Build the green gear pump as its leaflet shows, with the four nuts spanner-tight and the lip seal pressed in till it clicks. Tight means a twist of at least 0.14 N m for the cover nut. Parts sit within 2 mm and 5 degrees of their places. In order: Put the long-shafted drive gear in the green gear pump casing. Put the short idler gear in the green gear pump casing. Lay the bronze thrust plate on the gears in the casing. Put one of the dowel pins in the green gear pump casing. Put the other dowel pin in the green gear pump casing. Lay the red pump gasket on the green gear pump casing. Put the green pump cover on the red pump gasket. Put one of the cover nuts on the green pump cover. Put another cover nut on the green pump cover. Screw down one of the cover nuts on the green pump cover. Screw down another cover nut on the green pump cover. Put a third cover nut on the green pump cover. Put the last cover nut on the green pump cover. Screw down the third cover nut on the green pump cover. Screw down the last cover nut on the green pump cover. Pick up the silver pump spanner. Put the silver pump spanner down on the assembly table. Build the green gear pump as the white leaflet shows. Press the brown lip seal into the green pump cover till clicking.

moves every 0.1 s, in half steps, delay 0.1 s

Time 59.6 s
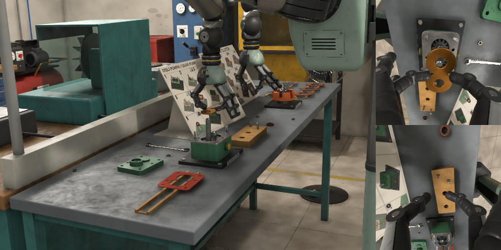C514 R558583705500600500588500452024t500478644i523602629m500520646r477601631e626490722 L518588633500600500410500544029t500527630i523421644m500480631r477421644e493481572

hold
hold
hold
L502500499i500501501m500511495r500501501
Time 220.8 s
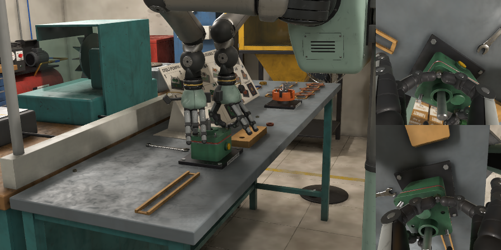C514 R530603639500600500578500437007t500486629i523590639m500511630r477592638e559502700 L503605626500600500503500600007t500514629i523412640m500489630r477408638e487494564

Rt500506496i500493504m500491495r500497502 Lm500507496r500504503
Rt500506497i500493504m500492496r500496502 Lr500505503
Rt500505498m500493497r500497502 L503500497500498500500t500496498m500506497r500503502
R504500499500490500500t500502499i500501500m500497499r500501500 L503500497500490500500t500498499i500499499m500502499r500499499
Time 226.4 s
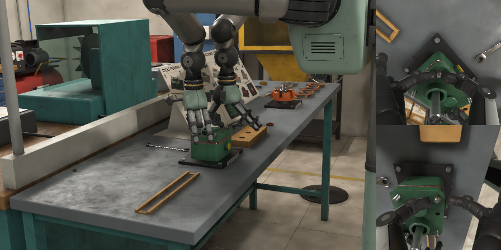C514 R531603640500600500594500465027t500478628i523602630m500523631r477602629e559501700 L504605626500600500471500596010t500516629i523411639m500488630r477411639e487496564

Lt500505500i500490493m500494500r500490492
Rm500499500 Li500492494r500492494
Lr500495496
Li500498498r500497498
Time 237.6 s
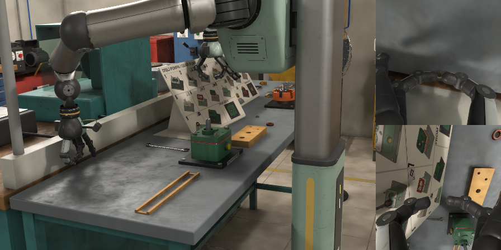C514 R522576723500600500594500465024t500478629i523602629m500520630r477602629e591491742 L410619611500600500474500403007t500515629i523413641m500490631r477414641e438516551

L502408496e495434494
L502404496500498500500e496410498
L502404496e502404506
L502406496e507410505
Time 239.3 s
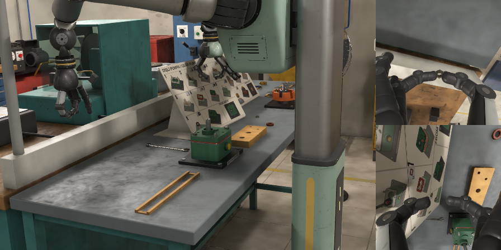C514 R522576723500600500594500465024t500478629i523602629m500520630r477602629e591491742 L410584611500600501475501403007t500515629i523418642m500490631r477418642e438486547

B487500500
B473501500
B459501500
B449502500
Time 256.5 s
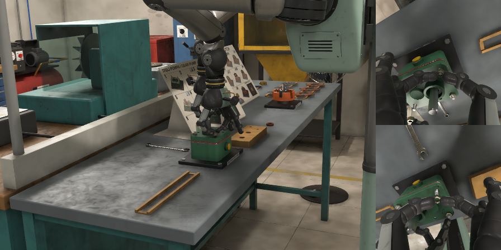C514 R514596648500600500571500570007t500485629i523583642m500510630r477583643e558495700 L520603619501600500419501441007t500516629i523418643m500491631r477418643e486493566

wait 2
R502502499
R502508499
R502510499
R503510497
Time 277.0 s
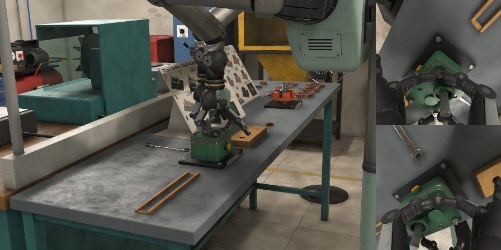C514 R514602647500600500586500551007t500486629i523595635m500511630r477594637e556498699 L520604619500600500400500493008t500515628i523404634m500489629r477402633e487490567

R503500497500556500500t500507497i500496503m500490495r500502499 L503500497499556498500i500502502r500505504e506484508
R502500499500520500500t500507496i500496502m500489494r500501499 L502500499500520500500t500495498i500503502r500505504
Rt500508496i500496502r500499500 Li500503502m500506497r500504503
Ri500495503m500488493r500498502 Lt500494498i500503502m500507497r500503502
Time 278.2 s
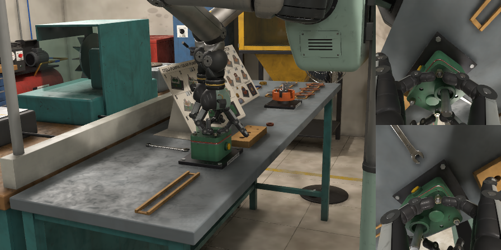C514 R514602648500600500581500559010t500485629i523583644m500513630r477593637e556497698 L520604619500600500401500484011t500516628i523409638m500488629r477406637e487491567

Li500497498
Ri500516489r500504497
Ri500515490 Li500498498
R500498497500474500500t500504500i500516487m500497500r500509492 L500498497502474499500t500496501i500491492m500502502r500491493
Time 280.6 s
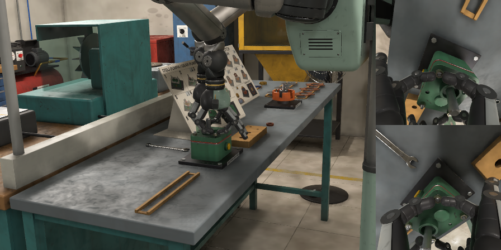C514 R514602647500600500590500544009t500485629i523586642m500512630r477594637e556498699 L520604619500600500400500502009t500515628i523410639m500488630r477409638e487490567

Rt500497500m500502500 L503500497500488500500t500502500m500498500
Rt500498500i500504497 L502498499
Rt500499500i500504497m500502500r500504496 L502498499t500502500
Ri500509493r500506495 Lt500501500
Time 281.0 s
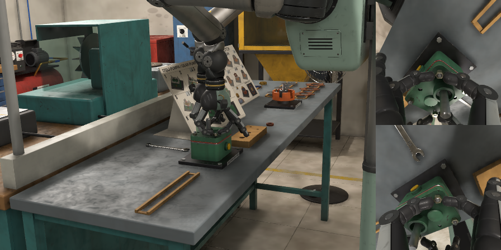C514 R514602647500600500579500561013t500483629i523589640m500514630r477594637e556497698 L520604618500600500402500482012t500517628i523409638m500486630r477409638e487491567

R500498497500492500500t500502501i500515488m500499501r500508493 L502498499500492500500t500498501i500488491m500501501r500488491
R500498497501450502500t500501500m500500501r500506495 L502498499500450500500t500497501
R500498500501412502500t500505498i500508493m500494497r500501499 L500498500501412502500t500495499i500493495m500505498r500493495
R500498500502424499500t500501500i500505495m500499500r500502499 L502500499501424502500t500494497i500501501m500509495r500501501
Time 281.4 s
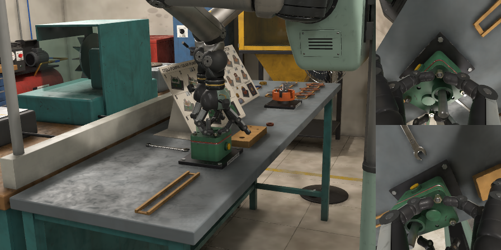C514 R514602647500600500569500573013t500484629i523597634m500514631r477601630e556496698 L520604619500600500406500467012t500517629i523400631m500487630r477400632e486492566

R502498499502464499500t500501500m500499500 L503500497500464500500t500497498i500503503m500504498
R503498497500522500500t500505497i500503498m500492496r500498502 L503500497500522500500t500497499e501494502
R503498497498572501500t500511493i500499500m500483489r500494505 L503500497500572500500m500504498r500502501
R504500499498592501500t500514492i500496503m500479486r500494505e504516505 L503500497500594500500t500496499i500502501m500505498r500502501e508474509
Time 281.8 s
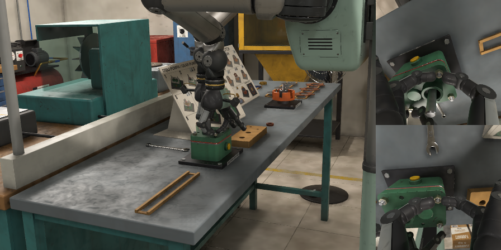C514 R514602647500600500548500588008t500486628i523598633m500512630r477602630e555495697 L520604619500600500417500443008t500515628i523401632m500489629r477401632e486495566

R503500497501600502500t500510494i500494505m500484490r500494505 L503500497497598500500i500502501m500506497r500502501
R503500497503598500500i500493505m500485491r500494505 L503500497498596501500t500495498i500503502m500507497r500506504
R503500497500592500500t500509495i500493505m500486492r500493505 L502500496500590500500i500506504m500508496
R502500499500556500500i500494504m500487493r500494504 L502500496500556500500t500494497i500506504r500505504
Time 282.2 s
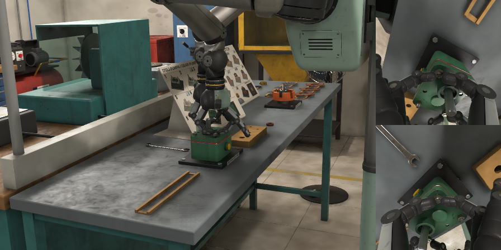C514 R514602647500600501594500534007t500486628i523593637m500511630r477595636e556499699 L520604619500600500401500511008t500514628i523404634m500489629r477404635e488489568

R502500499500520500500t500508496i500494504m500488493 L500500497500520500500t500493497i500506504m500510495r500504503
Rt500507496m500489494r500495503 L502500499500504500500i500505503m500511494r500505504
Rr500495503 Li500505503r500505503
R502500499500498500500t500505497i500499500m500492496r500497502 L503502497500498500500t500494497m500509495r500503502
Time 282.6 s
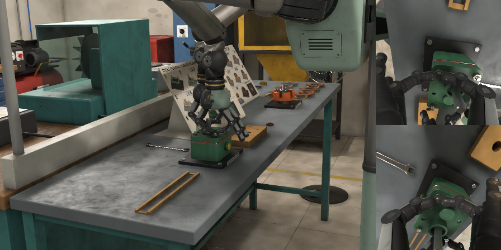C514 R514602647500600500600500509007t500486628i523586642m500511630r477588640e557500699 L520604618500600501407500536007t500514628i523411639m500489630r477410639e488487568

R502500499500488500500t500502499i500501499m500497499r500501499 L502502499500488500500t500498499i500499500m500503499r500499499
R502500499500470500500t500499500i500502499m500501500r500503498 L502502499500470500500t500501500i500497498m500499500r500496498e500506500
R502500499500432500500r500503498 L502502499500434500500r500497498
R502500499500408500500t500498500e492480491 L502500499500408500500t500502500m500498500
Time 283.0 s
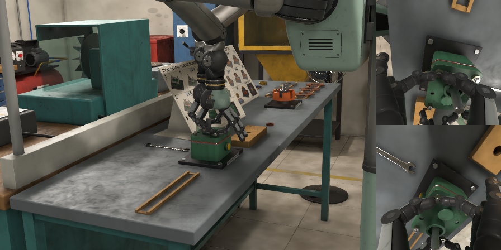C514 R514602647500600500598500520007t500486628i523586642m500511630r477587641e557500699 L520604619500600500404500526007t500514628i523412640m500489629r477411640e488488568

R502498499500434500500m500502500 L502500499502432499500
Rt500498500m500503500 Lt500502500m500498500
R503498497500496500500i500506496r500506496 Lt500502500
hold
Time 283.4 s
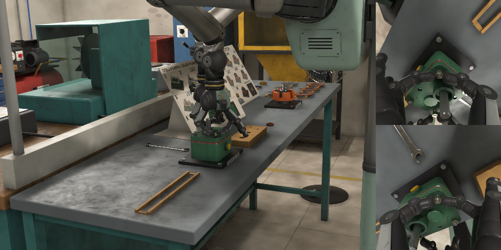C514 R514603648500600500580500561011t500484628i523587641m500513630r477588640e556497698 L520604619501600500402501482011t500516628i523410638m500487629r477410639e487491567

R500498497500492500500t500502501i500515488m500499501r500513490 L502498499501492502500t500498501i500487491m500501501r500487490
R499498498500452500500t500501500m500500501 L500498500501450502500t500499501m500499501
R500498500500412500500t500505498i500507494m500494497r500505496 L500498500500412500500t500495499i500493494m500506498r500492494
R502498499500424500500t500510495i500498502m500486492r500498502 L502498499500424500500t500495498i500501501m500507497r500502502
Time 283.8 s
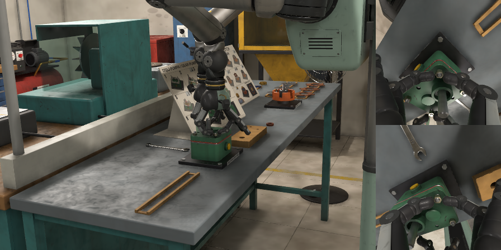C514 R514602647500600500575500567013t500484629i523597634m500514630r477598633e556496698 L520604619500600501403500475012t500517629i523403634m500486630r477404634e486493566

R502500499500462500500t500515491i500494505m500479486r500494505 L504498499500462500500t500496498i500503503m500504498r500503503
R503500497500522500500t500513492i500494505m500482488r500494505 L503500497500522500500t500497499i500504503m500503499e503490503
R504498499500572500500i500494505m500482489r500493505 L503500497500572500500i500502501m500504498
R504500499500594500500t500512493i500493505m500483490r500494504e501516502 L503500497498594501500t500497499i500502501m500505498
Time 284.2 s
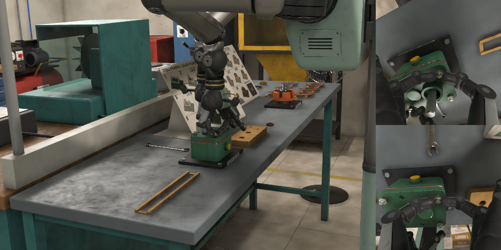C514 R514602647500600500547500588007t500486628i523596635m500511629r477596635e556495698 L520604619500600500418500443008t500515628i523402633m500489629r477402633e486494566

R503500497500600500500t500511493i500493505m500485490r500494504 L503500497498598501500t500496498i500504503m500506497r500501500
R503500497501600502500t500510494m500486492r500493504 L503500497500598500500t500495498m500507497r500501501
R503500497500594500500t500509495i500496502m500488493r500493504 L502500496499592498500t500494498i500505504m500508496r500501501e510478512
R503500497500556500500t500508495i500498501m500489494r500494503 L502500496498556501500t500494497i500505503m500509495
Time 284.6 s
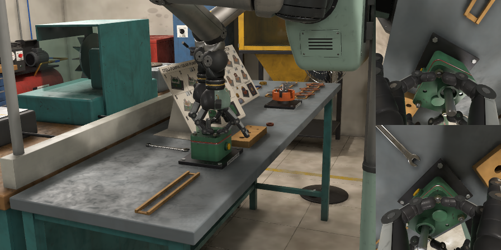C514 R514602647500600500594500534007t500486629i523589640m500511629r477589640e557499699 L520604619500600501401500512008t500514628i523406636m500489630r477405636e487489567

R503500497500520500500i500498501m500490494r500495503 Lt500493497i500504503r500501501
Rt500507496i500496502m500490495r500495502 L502500499500502500500i500504502m500511494r500502501
Rm500491495r500496502 Lt500492496i500505503r500503502
Lm500512493r500503502
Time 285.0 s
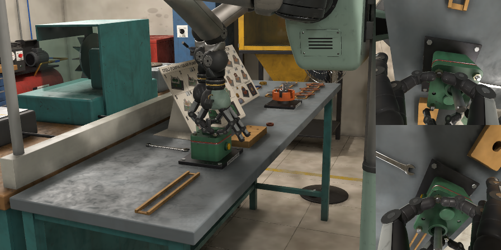C514 R514602647500600500600500509007t500486629i523586642m500511629r477581644e557500699 L520604619500600500407500536007t500514629i523411640m500489630r477406636e488487569

R502500499500498500500t500505497i500498501m500493496r500498501 L503500497500496500500t500494497i500503502m500510495r500503502
R502500499500486500500t500502499i500501500m500498499r500500499 L503500497500486500500t500498499i500499500m500504498r500501500
R502500499502470499500t500499500m500501500r500501499 L502500499500472500500t500501500i500497498m500499500r500498499
R502500499502434499500i500501499 L502502499502434499500
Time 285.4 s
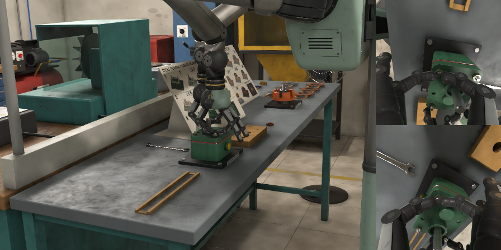C514 R514602647500600500599500513007t500486629i523583643m500511629r477578645e557500699 L520604619500600500405500533007t500514629i523415642m500489630r477410639e488487569

R502500499500408500500t500498500 L502500499503408500500t500501500i500499499m500498500
R502498499500434500500m500502500 L502500499501434502500t500502500m500498500e495516494
Rt500498500m500502500 Lt500502500m500498500
R503498497t500498500 L503498497500496500500t500502500
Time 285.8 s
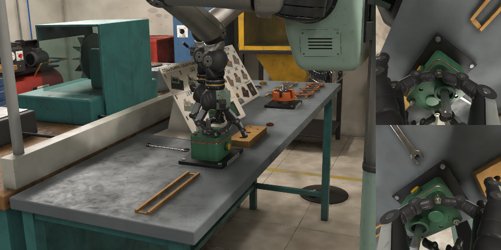C514 R514602648500600500582500557010t500485629i523583643m500512629r477580644e556498698 L520604619500600500401500487010t500515629i523413640m500488630r477406637e487491567

Lt500502500
R500500497500492500500t500503500i500519487m500500501r500523485 L502498499500492500500t500499500i500485489m500501501r500491492
R500500497500450500500t500501500m500501501e494488492 L500500500500450500500m500500501
R500498497500414500500t500505498i500512491m500495498r500515490 L500500500502414499500t500495498i500491493m500506497r500494495
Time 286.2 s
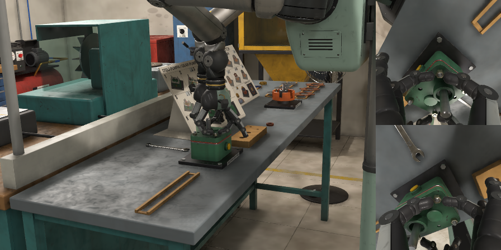C514 R514602648500600500578500563013t500483629i523589640m500514630r477585641e556498698 L520604619500600500402500479013t500517628i523409638m500486630r477405636e487491567

R502498499500422500500t500503498i500501499m500496498r500501499 L500500497502424499500t500492497i500502502m500511494r500498499
R502498499500462500500t500503499r500497503 L502498499501464502500t500495498i500506505m500506497r500501500
R503498500500522500500t500503499m500497499r500496503 L503498497500522500500t500497499m500504498r500501501e503490503
R503498500498572501500i500501499m500496498r500496503 L503500497500572500500t500497499i500501501m500505498r500503502
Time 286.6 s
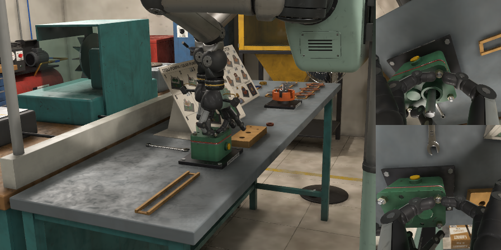C514 R514603647500600500540500592008t500486628i523598633m500512629r477599632e555495697 L520604619500600500422500437008t500515628i523401633m500489629r477402633e486496565

R504498499500594500500t500504498i500501499m500495498r500498501e503518503 L503500497498592501500t500495498i500501501m500506497r500504503
R503500497501598502500t500505498i500501499m500494498r500497502 L503500497498596501500m500507497r500503502
R503500497501598502500t500506497i500501499m500493497r500496503 L503500497500596500500t500494497i500501500m500508496r500504503e508474509
R503500497500592500500t500506497i500501499m500492496r500495503 L502500496499590498500m500509495r500504503
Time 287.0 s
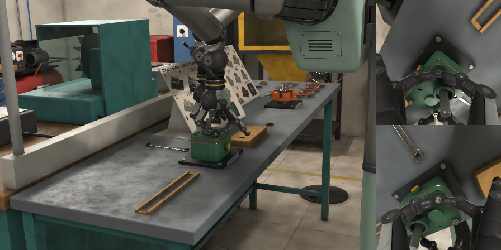C514 R514602647500600500581500559008t500486629i523595636m500511629r477595635e556498698 L520604619500600500401500484008t500514628i523404635m500489629r477405636e487491567

R503500497500558500500t500507496i500501499m500491495r500495503 L500500497498558501500t500493497i500501500m500510495r500505503
Rt500508496i500501500m500490495r500495503
Ri500500499m500489494r500495503 L502500499500502500500t500492496i500498499m500511494r500504502
Ri500499500r500495503 Li500498498m500512493r500505503
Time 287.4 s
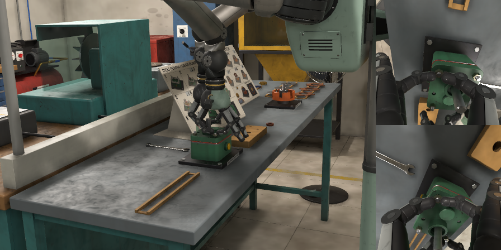C514 R514602647500600500600500510007t500486629i523592638m500511629r477589639e557501699 L520604619500600500407500536007t500514628i523410639m500489630r477411639e488487569

Rt500509495i500495503r500494503 Lt500491495i500499499m500513492r500507504
R502500499500498500500t500506497i500495503m500491496r500496502 Lt500494497m500510495r500504502
R502500499500488500500t500502499i500499501m500497499r500501500 L502500499500488500500t500498499i500500501m500504498r500499499
R502500499500470500500t500499500i500503498m500501500r500504498 L502500499500470500500t500501500i500501501m500499500r500495497
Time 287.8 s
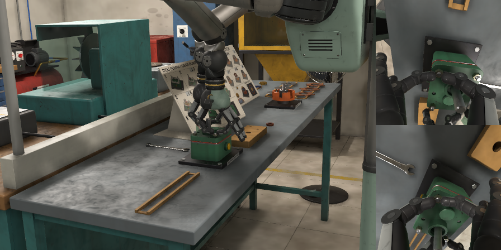C514 R514602647500600500599500510007t500486629i523589640m500511630r477583643e557501699 L520604619500600500407500536007t500514628i523409639m500489630r477417643e488487569

R502500499500432500500 L502500499501434502500i500501501
R502500499500408500500t500498500e492478494 L502500499503408500500t500501500m500498500e492524491
R502498499500434500500m500502500 L502500499502434499500t500502500
R502498496t500498500m500502500 L503500497500474500500t500502500m500498500
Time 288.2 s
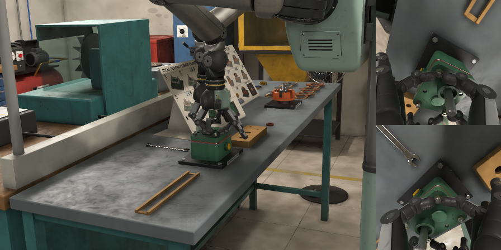C514 R514603648500600500586500552009t500485629i523591638m500512630r477586641e556498699 L520604619500600500400500493009t500515629i523410640m500488630r477413640e487490567

R502498496500496500500t500498500i500502499m500502500r500502499 Lt500502500
R502498499r500503498 L502498499t500502500
Ri500506496m500501500r500509494
Ri500507495m500501501r500511492
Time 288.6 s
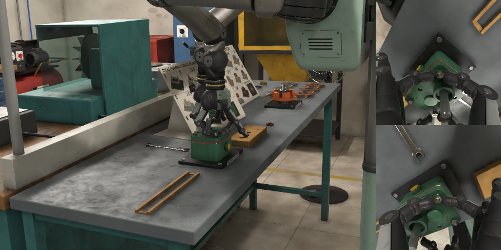C514 R514603647500600500579500561013t500483629i523593637m500514630r477588640e556497698 L520604619500600500402500482013t500517628i523410639m500486630r477412640e487491567

Ri500506495m500501501r500510493 Lt500500501i500494495m500499500r500493495
R500498497500474500500t500504501i500505496m500497501r500508493 L502498499500474500500t500496501i500487490m500502501r500485489
R502498499500426500500t500502499m500498499r500505496 L502498499502426499500t500498500m500502500
R502498499500414500500t500507496i500501499m500490494r500499501 L502500499503414500500t500493497i500493494m500510496r500495497
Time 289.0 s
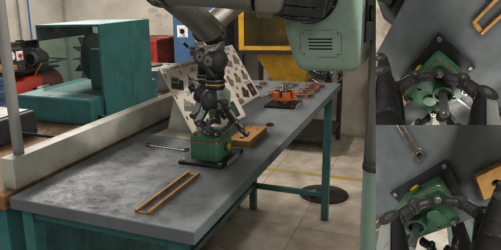C514 R514603647500600500574500567013t500483629i523600632m500514631r477600632e556497698 L520604619500600500403500474013t500517629i523407637m500486630r477406635e487492567

R502498499502440499500t500499500i500501499m500498500r500501499 L502500499500440500500t500500499i500495495m500502500r500497498
R502498499500492500500t500503499i500499500m500496499r500499501 L502500499500494500500t500498499i500497497m500503499r500499500
R502498499500550500500i500497502m500496498r500497502 L502500499500550500500t500498499i500498498m500504498r500501501e504484505
R503500497500586500500t500504498i500495504m500494497r500495504e501520502 L503500497500586500500t500497499i500499499r500502502
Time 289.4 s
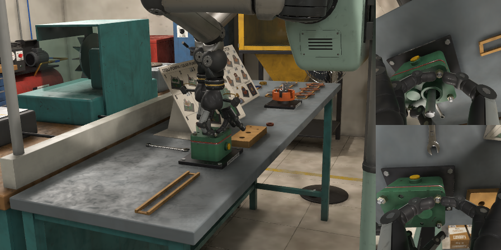C514 R514602647500600500542500591008t500485628i523601630m500511630r477601630e555495697 L520604619500600500421500439008t500515628i523402633m500489629r477398630e486496565

R503500497501596502500t500505498m500493497r500494504 L503500497498596501500r500503503
R503500497501600502500i500496504m500492496r500496504 L502500496498598501500t500496499i500499499m500505498
R503500497500598500500t500506497i500494504m500491496r500496503 L500500497500596500500i500499499m500506497r500503502e508474509
R502500496500578500500t500507497i500494504m500490495r500494504 L500500497499576498500t500495498i500499500m500507497r500503502
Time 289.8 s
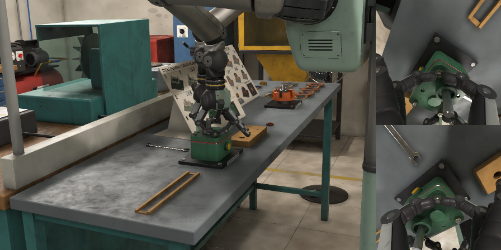C514 R514602647500600500590500544007t500486629i523597634m500511630r477596635e556499699 L520604619500600500400500502008t500515628i523404635m500489629r477401632e487490567

R500500497500536500500t500507496m500489494r500495503 L500500497500536500500i500499499m500508496r500503503
Rt500508496i500493504r500493504 Lt500494497i500500499m500509495r500506504
R502500499500500500500i500493504r500493504 L500500497500500500500i500503502m500510494r500507505
Rt500507497i500493504m500490495r500493504 Lt500493497i500507504m500511494
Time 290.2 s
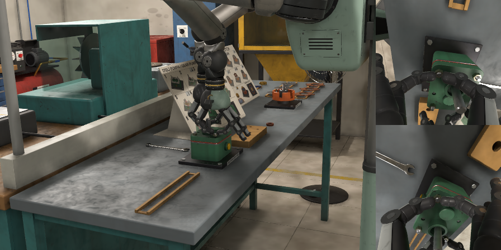C514 R514602647500600500600500510007t500486629i523590639m500511630r477589639e557501699 L520604618500600501407500536008t500514628i523405635m500489630r477405636e488487568

Ri500493504r500493503 Li500507504m500512494r500506504
R502500499501492502500t500503499i500498501m500495498r500499501 L502500499500494500500t500497498i500501501m500506497r500502501
R502500499500480500500t500500499i500503498m500499500r500504498 L502500499500482500500t500501500i500495497m500501500r500497498
R502500499500452500500t500499500m500501500 L502500499500454500500m500499500
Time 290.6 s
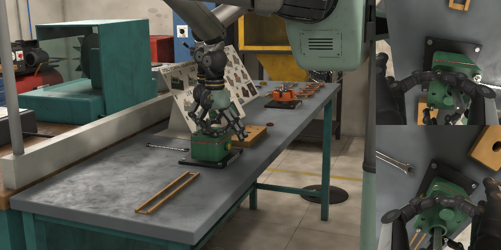C514 R514602647500600500599500511007t500486629i523582643m500511630r477582643e557501699 L520604618500600500406500535007t500514628i523411639m500489630r477412640e488487568

R502500499500416500500t500499500e494480492 L502500499501416502500t500501500r500497498
R500500497500416500500t500498500m500502500 L502500499501416502500t500502500m500498500
R502498499502458499500t500498500m500502500 L502500499500458500500t500502500m500498500
R502498499500488500500t500497500m500503500 Lt500502500m500498500
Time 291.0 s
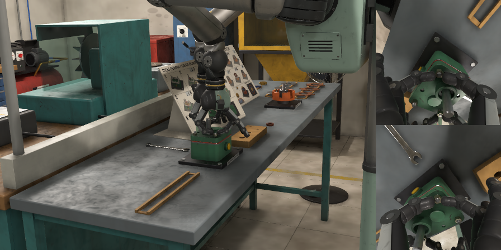C514 R514603647500600500582500557010t500485629i523586641m500512630r477586641e556498698 L520604619500600500401500487010t500516628i523406636m500488630r477409638e487492567

Rt500498500i500503498r500503498 Lt500501500i500498498m500498500r500497498
Rt500499500i500509495r500509494 Li500495496r500493495
R502498499500474500500t500505500i500516489m500496500r500516489 L503498497502474499500t500496501i500492493m500503501r500489492
R502498499500426500500t500505499i500511492m500494498r500512492 L500498497503426500500t500497500i500494495m500503499r500493494
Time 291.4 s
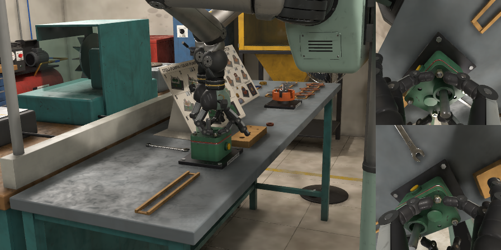C514 R514603647500600500579500561014t500482629i523588640m500515630r477588640e556497698 L520604619500600500402500482013t500517628i523405635m500486630r477407637e487492567

R500498497501414502500t500502500i500507494m500499500r500507494 L500500497503414500500t500495498i500500501m500506497r500499499
R502500499500440500500t500499500m500499501 L503500497500440500500t500498499i500502502m500503498
R502498499500492500500t500504498i500499500m500494497r500499500 L504500499500494500500t500497499i500504504m500503499e501500502
R503498500500550500500t500508495i500494505m500487492r500494505e497508497 L504500499500552500500i500503503e504482505
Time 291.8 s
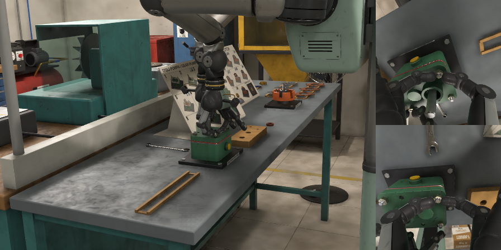C514 R514603647500600500540500592009t500485629i523602630m500512630r477601630e556495698 L520604618500600500423500436008t500514628i523400632m500489629r477403634e485497565

R503498497500586500500t500510495i500494505m500485491 L503500497500586500500i500503502r500498498
R503500497500598500500t500511494i500494505m500484490r500494505 L503500497498596501500i500500499
R503500497501598502500t500510495i500494505m500486492r500494505 L503500497498598501500i500501500m500503499r500498498
R503500497501600502500t500508495i500493504m500487492r500493505 L503500497497600500500t500497498i500502502m500504498r500498498e509476514
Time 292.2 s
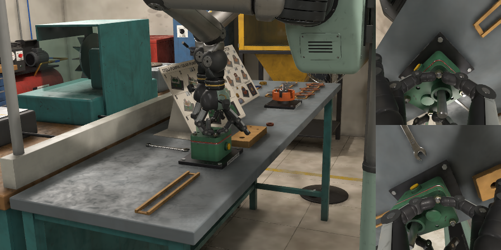C514 R514602647500600500580500559007t500486629i523596635m500511630r477596635e556497699 L520604618500600500401500483008t500514628i523404634m500489629r477405635e486492566

R503500497500576500500t500507496i500493504m500489494r500493504 L503500497499576498500i500503503r500498498
R502500499500536500500i500493504m500490494r500494504 L503500497500536500500t500495498i500505503m500506498r500498498
Rt500506497i500493504m500491496r500493504 Li500502501m500506497r500497498
R502500499500500500500t500505497i500493504m500492496r500493504 Lt500494498i500502501m500507497r500497498
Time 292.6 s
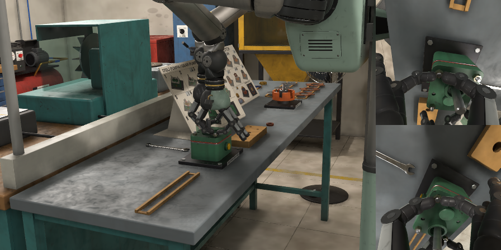C514 R514602647500600500600500510007t500486629i523587640m500511630r477588640e557500699 L520604618500600500407500536007t500514628i523407637m500489629r477408638e488489568

Ri500493504r500496502 L502500499500500500500i500503502r500498498
Rm500493496r500497501 Lt500493497i500505503m500508496
Ri500497501r500497501 Li500506504m500509495r500501501
R502500499500494500500t500502499i500499500m500496499r500499500 L503502497500492500500t500496498i500501501m500505497
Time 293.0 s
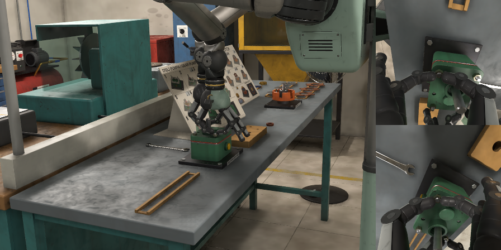C514 R514602647500600500600500510007t500486629i523579645m500511630r477581644e557501699 L520604618500600500407500536007t500514629i523410639m500489630r477406636e488488568

R502500499500482500500t500500501i500502499m500499500r500502499 L503502497500482500500t500501500i500497498m500501500r500500501
R502500499500452500500t500499500i500503499m500501500 L502502499500454500500m500499500e496508495
R502500499500414500500 L503500500503414500500t500501500i500497498
R502500499500416500500t500498500m500502500 L502500499503414500500t500501500m500498500
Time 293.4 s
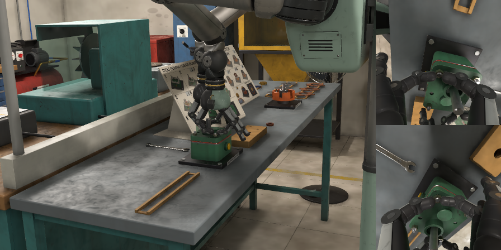C514 R514602647500600500596500526008t500486629i523580644m500511630r477581643e557500699 L520604618500600500402500521008t500515628i523410639m500489629r477407637e488489567

R500500497500458500500t500498500m500502500 L502500496500456500500t500502500m500498500
R502498496500488500500t500497500m500503500 Lt500502500m500498500
hold
Rt500499500i500505497m500502500r500505498
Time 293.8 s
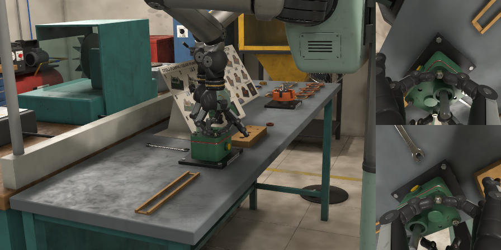C514 R514603647500600500579500561012t500483629i523581644m500513630r477582643e557498699 L520604618500600500402500482012t500517628i523408638m500487630r477407638e487493566

Ri500513492r500512493 Li500495496m500499500r500495496
R500500500500492500500t500503500i500521486m500498500r500519486 L500498500500492500500t500497501i500489491m500501501r500490492
R500500500500452500500t500501500m500499500e494484492 L500498500502450499500i500490492m500501501
R502498499503414500500t500505498i500507494m500494497r500507494 L500498500502412499500t500495498i500495497m500506497r500494495
